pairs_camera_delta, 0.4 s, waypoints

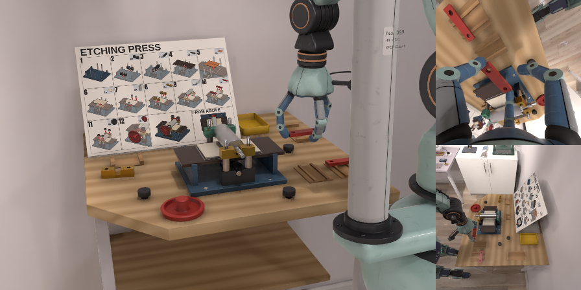R 196 -26 1046, 2 93 36, -71 27 -66, 66, tips 0 -51 146, 22 13 143, -39 26 146. Base. Camera 482, -2 -93 -36

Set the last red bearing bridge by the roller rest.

position x=+87 y=+31 z=+34 rotation rx=+0.3 ry=+0.2 rz=-0.4 grip=-15 thumb thumb_x=+0 thumb_y=+14 thumb_z=-2 index index_x=+0 index_y=+0 index_z=+0 middle middle_x=+13 middle_y=-21 middle_z=-4 | base forward=+0 left=+0 turn_left=+0.0
